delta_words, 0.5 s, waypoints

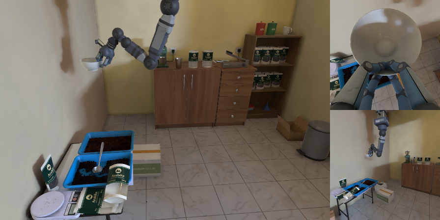R -441 312 1396, -59 80 14, 71 43 56, 2, tips 0 -6 145, 7 2 146, -1 13 144, -12 1 144. Base. Camera 912, 0 42 91, 100 0 0

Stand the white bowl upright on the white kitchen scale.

R up 1 tipaway 0 close 2t499523483i466500471m515480486r525485481 B392520590
